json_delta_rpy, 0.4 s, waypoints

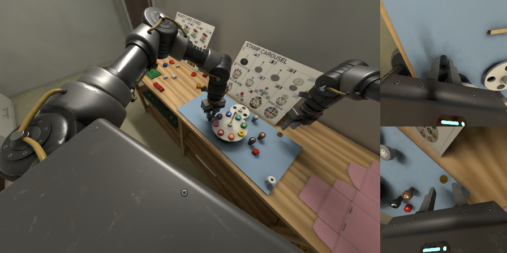R 655 -181 86, 0 0 -100, 61 -79 0, 40. L 545 180 43, 0 0 -100, 79 -61 0, 19. Camera 110 38 597, 47 30 -83, 54 -84 0

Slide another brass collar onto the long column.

{"right": {"position": {"x": -0.1, "y": -0.1, "z": 0.0}}, "left": {"position": {"x": -0.8, "y": -0.5, "z": 26.7}, "grip": 0.12}}
